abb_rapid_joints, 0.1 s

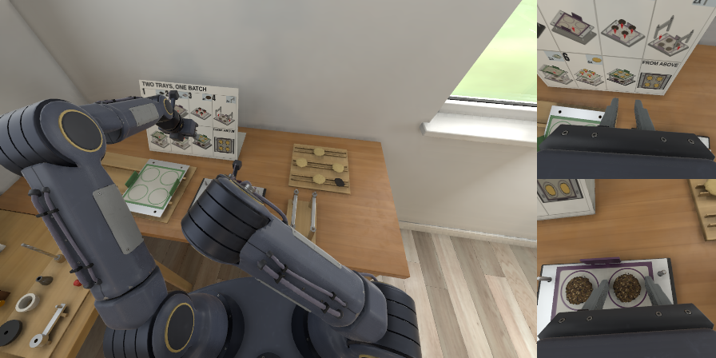R joints -70 74 -39 92 -7 21 68, 492 101 34, 51 -10 -86, -18 -98 0, 65. L joints 0 38 -10 78 -5 33 -18, 655 282 176, 49 -9 -87, -17 -98 0, 28. Torso joints 573. Base. Camera 47 1 718, 60 -1 -80, -1 -100 0
T_ROB_R: MoveAbsJ [-69.5,74.5,-38.8,91.6,-6.7,20.9,67.8], vmax, fine, tool0;
T_ROB_R: g_MoveTo 64.5;
T_ROB_L: MoveAbsJ [0.2,37.6,-10.2,78.2,-5.3,33.4,-18.3], vmax, fine, tool0;
T_ROB_L: g_MoveTo 28.4;
Set_torso [573.3];
Set_base [0.0,0.0,0.0];

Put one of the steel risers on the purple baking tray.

T_ROB_R: MoveAbsJ [-70.9,72.5,-39.0,93.2,-7.0,21.5,67.3], vmax, fine, tool0;
T_ROB_L: MoveAbsJ [0.2,37.6,-10.1,78.2,-5.3,33.5,-18.3], vmax, fine, tool0;
T_ROB_L: g_MoveTo 36.4;
Set_base [0.1,-0.1,0.0];
